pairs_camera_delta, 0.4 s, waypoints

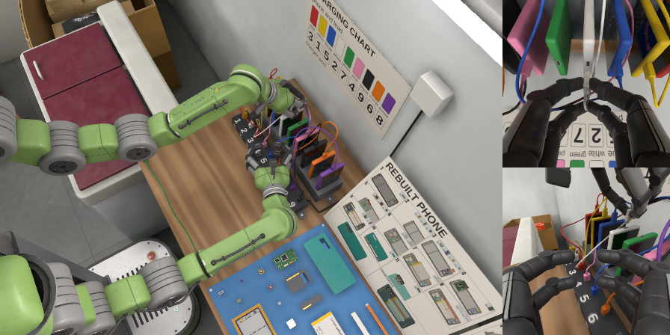R 46 -58 1137, -9 -78 62, 100 -9 2, 24, tips 18 -20 131, 18 20 130, -18 20 130, -18 -20 131. L 130 -185 1140, 58 3 82, -49 -79 37, 1, tips 18 8 145, 18 -9 146, -18 -2 146, -18 7 147. Base. Camera 1172, -2 -42 -91

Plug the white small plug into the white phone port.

R: position x=+0 y=+0 z=+0 rotation rx=-0.4 ry=+0.1 rz=-0.1 grip=+1 thumb thumb_x=+0 thumb_y=-1 thumb_z=-1 index index_x=+0 index_y=+0 index_z=+0 middle middle_x=+0 middle_y=+0 middle_z=+0 ring ring_x=+0 ring_y=+1 ring_z=+0 | L: position x=-1 y=+1 z=+8 rotation rx=-2.3 ry=+1.9 rz=-0.9 grip=-1 thumb thumb_x=+0 thumb_y=-28 thumb_z=-18 index index_x=+0 index_y=+41 index_z=-31 middle middle_x=+0 middle_y=+42 middle_z=-35 ring ring_x=+0 ring_y=-44 ring_z=-35 | base forward=+0 left=+0 turn_left=+0.0
